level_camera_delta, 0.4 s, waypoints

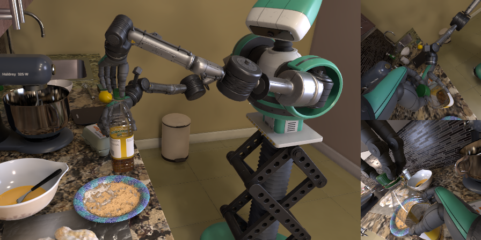R -177 466 930, 28 47 -84, -95 0 -32, 69, tips 15 -3 125, 21 81 125, 5 81 126, -12 80 122, -27 79 109. L -168 335 926, 0 100 0, 35 0 -94, 28, tips 16 -24 124, 21 -67 125, 4 -68 125, -12 -62 122, -28 -64 109. Camera 611, 2 42 91, 100 -5 0

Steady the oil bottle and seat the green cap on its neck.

R500500499500500499485t500519502i499485498m499491498r500496499l500500500 L500503498499504500504t500503500i499497500m500497500r500497500l500497500
